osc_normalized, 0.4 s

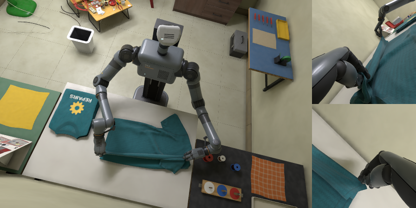R 700 -197 103, 19 6 -98, 94 26 20, 0, tips 14 49 122, 24 50 124, 6 54 128, -13 48 121. L 578 359 66, 33 -50 -80, -42 68 -60, 0, tips 7 -47 120, 23 -43 122, 6 -58 129, -13 -47 121. Base. Camera 793 24 1324, -40 3 -92, -24 96 13

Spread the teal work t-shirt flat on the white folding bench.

[-0.057, 0.017, -0.065, -0.016, 0.025, -0.012, 1.00, 0.000, 0.000, 0.000, 0.000, 0.000, 0.000, 0.000, 0.000, 0.000, 0.000, 0.000, 0.000, -0.111, -0.003, -0.087, 0.025, 0.018, 0.001, 1.00, 0.000, 0.000, 0.000, 0.000, 0.000, 0.000, 0.000, 0.000, 0.000, 0.000, 0.000, 0.000, 0.000, 0.000, 0.000]
